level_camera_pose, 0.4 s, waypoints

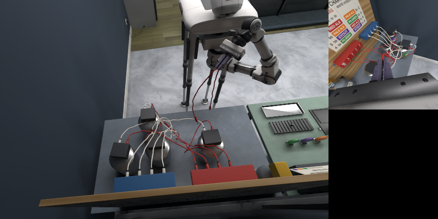R 225 558 595, -63 58 -51, -63 -1 78, 5. Base. Camera 1910, -8 84 54, 100 9 0
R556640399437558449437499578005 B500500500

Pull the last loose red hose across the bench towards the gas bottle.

R562669401435567464451499587000
